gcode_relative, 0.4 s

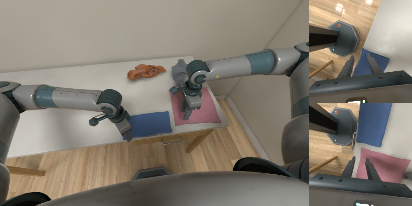R 415 -210 936, -10 0 -100, 100 2 -10, 40. L 366 101 886, -10 -3 -100, 87 49 -10, 50. Base. Head -8 55. Camera 127 -11 1488, 56 -8 -82, -14 -99 0

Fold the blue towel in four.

T1 G91 G1 X30.8 Y-52.7 Z12.6 A0.0 B-1.6 C-0.3 S40.0
T2 G91 G1 X21.1 Y-3.7 Z2.0 A1.0 B-1.3 C16.0 S50.1
